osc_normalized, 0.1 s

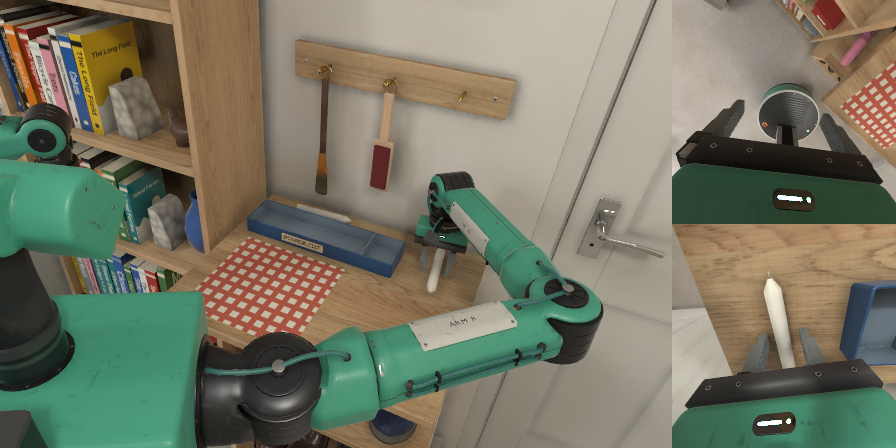R 521 -600 18, -1 -1 -100, 41 91 -1, 44. L 485 128 164, 0 0 -100, 0 -100 0, 110. Base. Camera -296 -261 744, 80 -10 -59, -9 -99 5

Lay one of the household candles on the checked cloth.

[-0.001, -0.001, -0.002, 0.000, 0.000, 0.000, 0.76, 0.000, 0.000, 0.000, 0.000, 0.000, 0.000, -1.00, 0.000, 0.000, 0.000]
